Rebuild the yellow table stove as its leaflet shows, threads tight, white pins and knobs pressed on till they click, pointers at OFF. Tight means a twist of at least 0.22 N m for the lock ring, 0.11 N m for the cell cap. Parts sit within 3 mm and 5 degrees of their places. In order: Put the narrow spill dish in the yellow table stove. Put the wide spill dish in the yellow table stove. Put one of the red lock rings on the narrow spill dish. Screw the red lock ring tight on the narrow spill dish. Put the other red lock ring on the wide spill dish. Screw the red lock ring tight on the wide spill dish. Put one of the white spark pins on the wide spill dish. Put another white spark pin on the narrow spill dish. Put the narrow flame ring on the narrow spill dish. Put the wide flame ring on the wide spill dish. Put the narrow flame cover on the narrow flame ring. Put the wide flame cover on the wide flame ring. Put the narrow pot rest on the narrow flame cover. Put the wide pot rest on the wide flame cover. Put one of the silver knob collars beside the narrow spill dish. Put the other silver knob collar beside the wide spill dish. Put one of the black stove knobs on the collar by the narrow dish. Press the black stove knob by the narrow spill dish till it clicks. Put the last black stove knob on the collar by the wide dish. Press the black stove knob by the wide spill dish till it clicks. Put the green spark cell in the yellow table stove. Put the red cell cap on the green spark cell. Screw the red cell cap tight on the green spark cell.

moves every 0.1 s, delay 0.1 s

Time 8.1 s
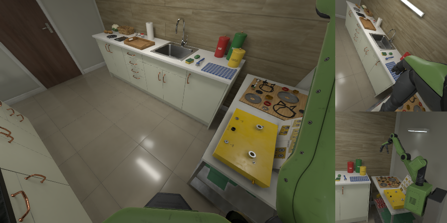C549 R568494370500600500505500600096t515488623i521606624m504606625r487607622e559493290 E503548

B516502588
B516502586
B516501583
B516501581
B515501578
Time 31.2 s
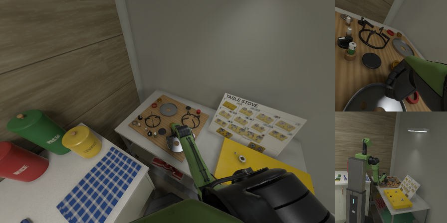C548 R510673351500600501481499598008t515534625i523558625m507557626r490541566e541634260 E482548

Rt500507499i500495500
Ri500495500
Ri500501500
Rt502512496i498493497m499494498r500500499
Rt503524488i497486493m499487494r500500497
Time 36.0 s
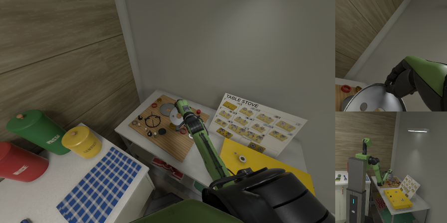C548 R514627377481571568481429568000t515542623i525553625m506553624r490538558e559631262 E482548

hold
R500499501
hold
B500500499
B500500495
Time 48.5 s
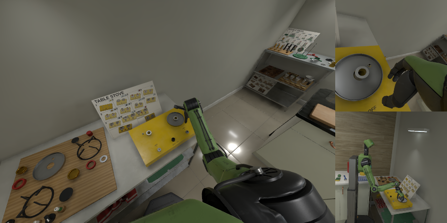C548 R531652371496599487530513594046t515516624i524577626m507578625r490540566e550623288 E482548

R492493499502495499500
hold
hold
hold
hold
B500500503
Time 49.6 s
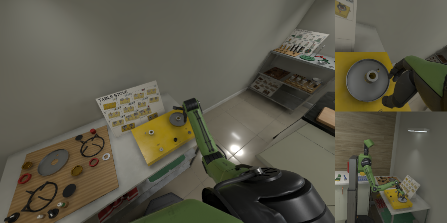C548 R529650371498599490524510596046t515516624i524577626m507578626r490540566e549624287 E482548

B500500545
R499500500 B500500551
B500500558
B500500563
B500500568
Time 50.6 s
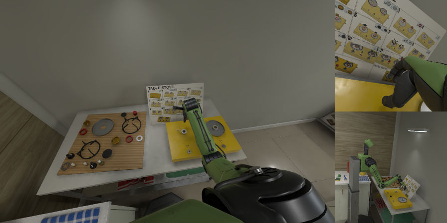C548 R529650371497599490524511596046t515516624i524577626m507578625r490540566e548624287 E482548

B500500587
R499500500 B500500589
B500500590
B500500590
B500500589
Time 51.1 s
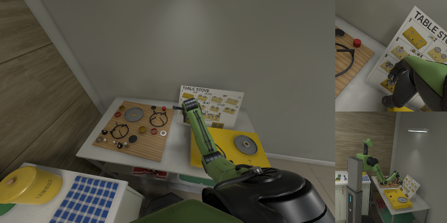C548 R529650371497599490524511596046t515516624i524577626m507578625r490540566e548624287 E482548

B500500587
B500500585
B500500584
B500500581
B500500577
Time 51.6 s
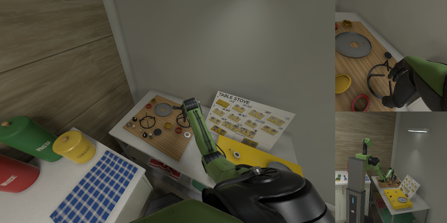C548 R529650371497599490524511596046t515516624i524577626m507578625r490540566e548624287 E482548

R500500499 B500500573
B500500568
B500500563
B500500558
B500500552
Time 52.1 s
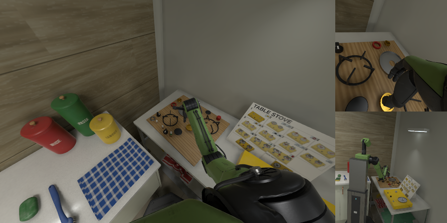C548 R529650371497599490524511596046t515516624i524577626m507578625r490540566e549624287 E482548

B500500545
B500500539
R501500500 B500500533
B500500525
B500500518
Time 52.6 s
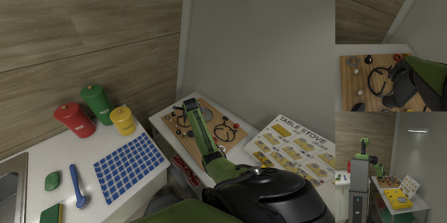C548 R529650371498599490524511596046t515516624i524577626m507578625r490540566e549624287 E482548

R501500499 B500500511
hold
hold
R500499500500500500500
hold
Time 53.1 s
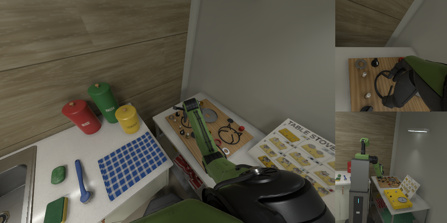C548 R529650371498599490524511596046t515516624i524577626m507578625r490540566e549624287 E482548

hold
hold
R508496504500504500500t500506500i500493500m500494500
R517493508501508500500t500512500i500487500m500488500
R526489511501512500500t500512500i500487500m500488500
R532487513501514499500t500510500i500493500m500494500
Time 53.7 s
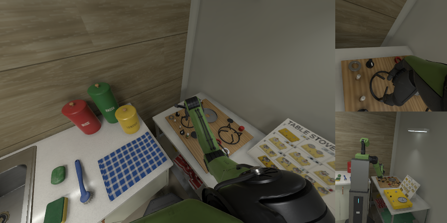C548 R534648373497600491531510594031t515524624i524569626m507570626r490540566e551623288 E482548

R537484517502516499500t500503500i500496500m500495500
R540482519502518499500t500499499i500498499m500498499
R543480520502518499500t500506498i499495498m500495498r500501499
R545479521502516498500t500502500i500500499m500499500r500501500
R546478522502514498500t500506499i500497499m500497499
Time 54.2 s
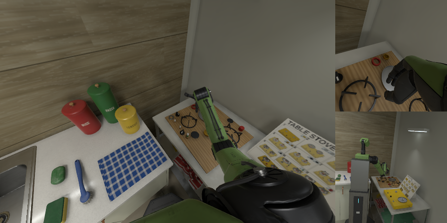C548 R553639383496600494558507581015t515531623i523561625m507562624r490540565e559615297 E482548

R544477524502512498500t501513496i499494498m499494498r500500498
R543476525503509498500t502520493i498490497m499490496r500500497
R541476527503506498500t500495502i500504502m500503502r500500501
R539478527502503498500t499488504i501507503
R536479527502500498500
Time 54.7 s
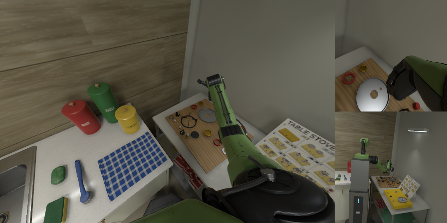C548 R575627396499600499571502570002t516541622i523558624m506558624r490540564e566602308 E482548

R532481525
R527483523501497499500
R523486521500496500500
R518488519501495500500
R513491515501495499500
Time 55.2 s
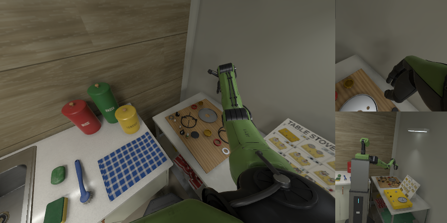C548 R590619409499600499568501573017t515531624i523562626m506563626r490541566e566587318 E482548

R509493511501495499500
R505496506
hold
R500500500
R500500500500500500500
hold
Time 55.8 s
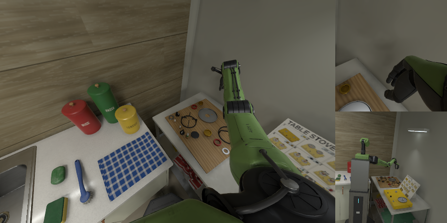C548 R593616413500600500564500577017t515531624i523562626m506563626r490541566e566579321 E482548

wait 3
R498499500
hold
hold
R499500500
hold
hold
R500501500
R500505500e500505500
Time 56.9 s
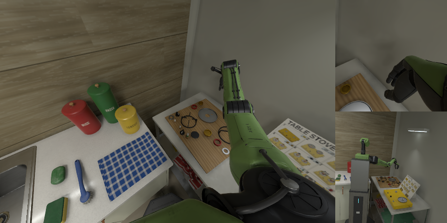C548 R593616413500600500564500577017t515531624i523562626m506563626r490541566e566579321 E482548

R500512500e500512500
R500518500e500519500
R500522500e500522500
R500526500e500524500
R499528500e500524499
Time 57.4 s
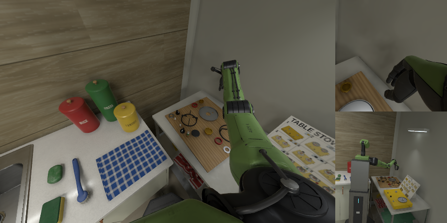C548 R593617413500600500564500577017t515531624i523562626m506563626r490541566e566579321 E482548

R499524500e500522500
R500520500e500521500
R500520500e500521500
R500520500e500521500
R500521500e500521500
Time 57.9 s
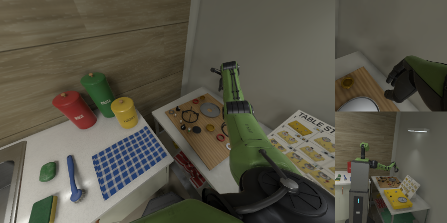C548 R593618413500600500564500577017t515531624i523562626m506563626r490541566e566580321 E482548

R500521500e500521500
R500520500e500521500
R499521500e500522500
R499521500e500522500
R500521500e500521500
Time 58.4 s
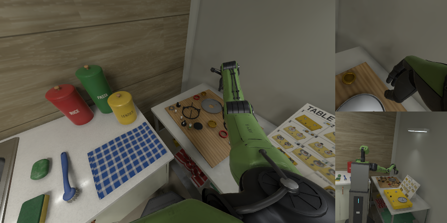C548 R593618413500600500564500577017t515531624i523562626m506563626r490541566e566581321 E482548

R500520500e500521500
R500521500e500521500
R500520500e500521500
R500517500e500520500
R500510500e500515501
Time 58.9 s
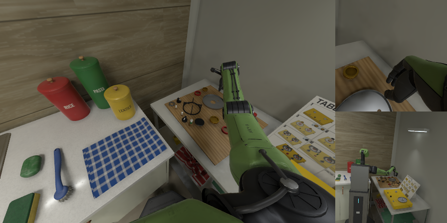C548 R593618413500600500564500577017t515531624i523562626m506563626r490541566e566580321 E482548

R500504500
hold
hold
hold
hold
